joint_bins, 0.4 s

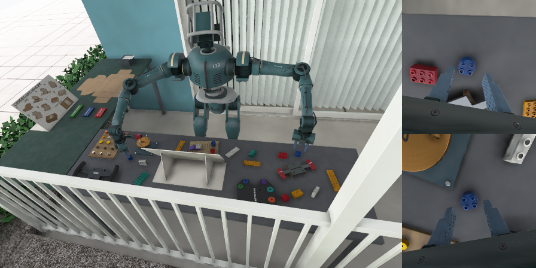R joints 87 53 -114 56 -76 67 -125, 529 -482 58, 0 0 -100, 82 57 0, 46. L joints 93 84 -118 82 94 -65 -15, 372 569 61, 1 -1 -100, 21 98 0, 46. Torso joints 404. Base. Camera 1312 329 1129, -66 -24 -71, -22 97 -13

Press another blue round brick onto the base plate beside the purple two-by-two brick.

128 128 128 128 128 128 128 106 110 117 123 119 135 150 128 81 128 128 128 128
